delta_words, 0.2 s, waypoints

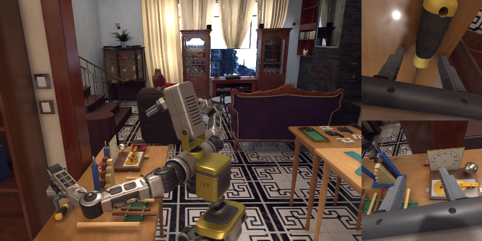R -198 408 1501, -85 50 -17, -19 0 98, 58. L -571 757 1100, -1 98 18, -100 0 -5, 58. Base. Camera 1553, -1 29 96, 100 2 0

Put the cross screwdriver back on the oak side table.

R right 0 L up 14 tipaway 0
